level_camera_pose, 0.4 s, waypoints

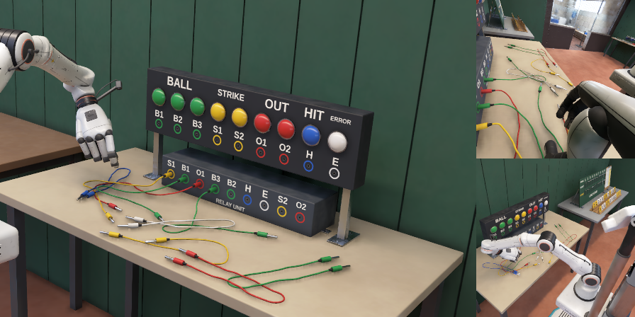R -335 651 1911, 35 93 8, 22 0 -97, 32, tips 22 29 161, 22 103 161, 9 62 106, -14 57 93, -30 55 85. Base. Camera 755, 2 30 95, 100 -7 0
R416663728535593508522500403032t500500500i500500500m500500500r500500500l500500500 B500500500

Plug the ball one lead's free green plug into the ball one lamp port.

R434667711542591492483499401026t500505498i501495497m500500499r500500499l500500498
